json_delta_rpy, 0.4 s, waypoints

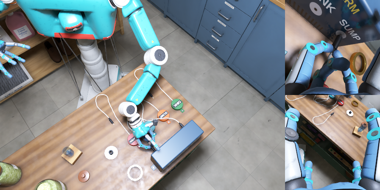R 387 -142 328, 24 81 -54, 78 -49 -39, 126, tips 0 -73 123, 72 0 123, 0 72 123, -72 0 123. L 639 444 52, 59 53 -61, 43 43 79, 66, tips 0 97 106, 8 0 120, 0 17 79, -8 0 121. Base. Camera 885 437 1086, -44 -4 -90, -8 100 -1

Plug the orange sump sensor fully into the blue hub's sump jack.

{"right": {"position": {"x": 0.0, "y": -0.1, "z": 0.0}}, "left": {"position": {"x": 5.6, "y": 5.4, "z": 0.5}, "thumb": {"thumb_x": 0.0, "thumb_y": 1.2, "thumb_z": -0.4}, "index": {"index_x": -17.0, "index_y": 0.0, "index_z": -12.2}, "middle": {"middle_x": 0.0, "middle_y": -0.1, "middle_z": 0.1}, "ring": {"ring_x": 16.8, "ring_y": 0.0, "ring_z": -12.1}}, "base": {"forward": -0.1, "left": 0.0, "turn_left": 0.0}}
